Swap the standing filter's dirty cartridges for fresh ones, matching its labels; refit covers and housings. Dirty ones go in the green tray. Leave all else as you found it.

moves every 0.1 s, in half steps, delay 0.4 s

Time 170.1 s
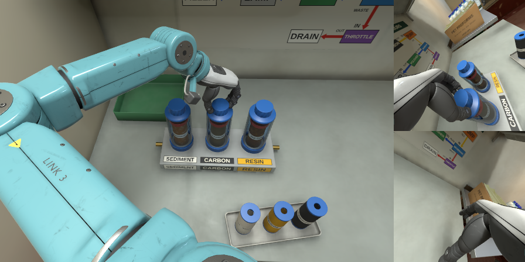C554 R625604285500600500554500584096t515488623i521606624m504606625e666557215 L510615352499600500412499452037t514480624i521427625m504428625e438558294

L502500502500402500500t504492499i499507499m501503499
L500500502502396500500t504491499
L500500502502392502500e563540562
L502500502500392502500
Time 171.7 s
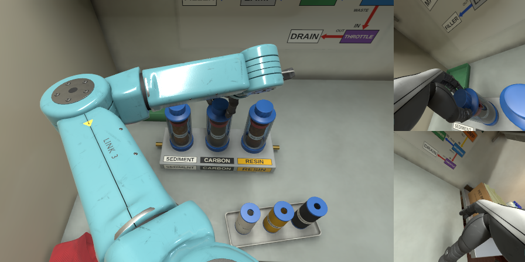C554 R625604285500600500554500584096t515488623i521606624m504606625e666557215 L510615352500600500549500413048t515484625i521420626m504422625e454568308

L498500502500596498500
L498498504500588498500
L500498504500582498500
L500500502500580500500
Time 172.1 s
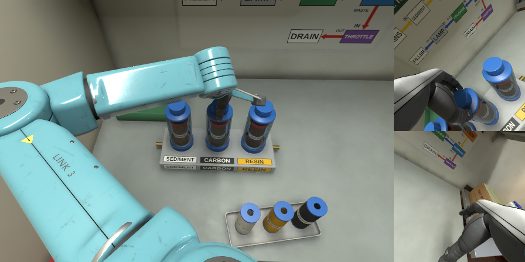C554 R625604285500600500554500584096t515488623i521606624m504606625e666557215 L510615352499600500483499401051t515486625i521420626m504420625e440560296

L500500502500582500500
L500500502500584498500
L502500500500592500500
L502500500500602500500e554528555
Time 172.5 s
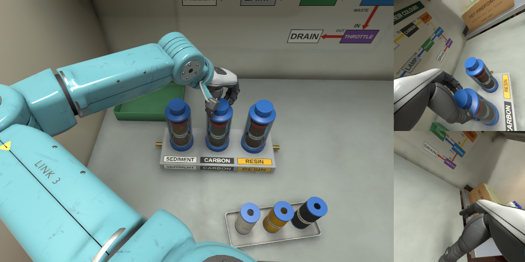C554 R625604285500600500554500584096t515488623i521606624m504606625e666557215 L510615352499600500422499438051t515486625i521420626m504420625e436556292

L502500500500606500500
L502498500502608500500
L500502498500608502500
L500500500500606502500t500496500i500502500m500502500
